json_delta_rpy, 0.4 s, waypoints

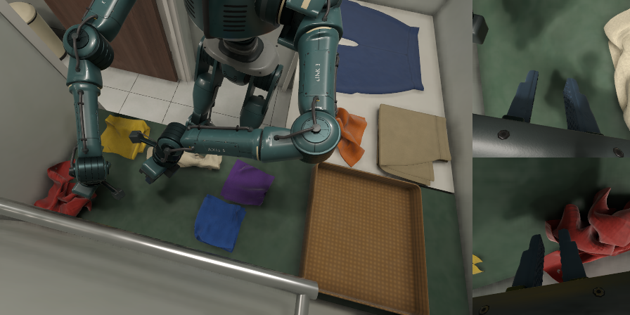R 630 -166 831, 19 -44 -88, 97 20 12, 18. L 519 14 894, 37 -33 -87, -91 6 -41, 30. Base. Camera 575 290 1530, -33 -13 -93, -48 88 5

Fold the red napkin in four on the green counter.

{"right": {"position": {"x": 2.4, "y": -10.3, "z": -25.3}}}
